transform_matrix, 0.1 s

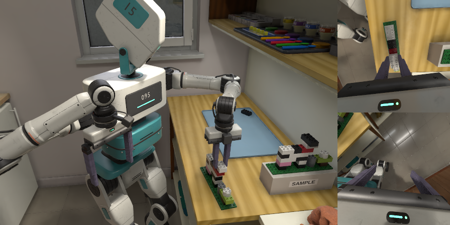R 278 -290 263, 0 0 -100, 0 -100 0, 128. L 455 90 133, 0 0 -100, 62 78 0, 30. Base. Camera 822 -655 775, -58 68 -45, 77 64 -2
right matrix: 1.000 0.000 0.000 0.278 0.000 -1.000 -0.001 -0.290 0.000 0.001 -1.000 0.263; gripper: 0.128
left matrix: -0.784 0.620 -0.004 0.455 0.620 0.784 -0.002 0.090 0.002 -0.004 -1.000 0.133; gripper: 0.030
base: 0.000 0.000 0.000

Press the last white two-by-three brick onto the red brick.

right matrix: 1.000 0.000 0.000 0.278 0.000 -1.000 0.000 -0.290 0.000 0.000 -1.000 0.262
left matrix: -0.786 0.618 -0.002 0.455 0.618 0.786 -0.002 0.090 0.000 -0.003 -1.000 0.132; gripper: 0.020
